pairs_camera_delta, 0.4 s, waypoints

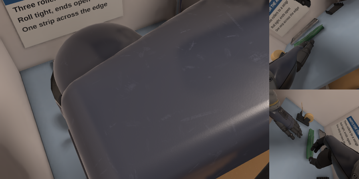R 110 -69 877, -5 46 88, -100 2 -7, 20, tips 15 31 124, 23 65 125, 6 66 125, -10 40 66, -22 39 59. L 43 136 906, -4 49 87, 43 79 -43, 29, tips 56 -104 74, 27 -143 96, 4 -153 102, -18 -145 97, -40 -123 85. Base. Camera 1643, -3 -62 -78

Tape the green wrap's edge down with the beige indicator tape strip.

R: position x=-46 y=+34 z=-33 rotation rx=+8.2 ry=-10.5 rz=-20.9 grip=+4 thumb thumb_x=+0 thumb_y=-3 thumb_z=+0 index index_x=+0 index_y=+2 index_z=+0 middle middle_x=+0 middle_y=+0 middle_z=+1 ring ring_x=+0 ring_y=+0 ring_z=+0 little little_x=+1 little_y=+0 little_z=+0 | L: position x=+0 y=+0 z=+0 grip=-1 thumb thumb_x=+0 thumb_y=+0 thumb_z=+1 index index_x=+0 index_y=+0 index_z=+0 middle middle_x=+0 middle_y=+0 middle_z=+0 ring ring_x=+0 ring_y=+0 ring_z=+0 little little_x=+0 little_y=+0 little_z=-1
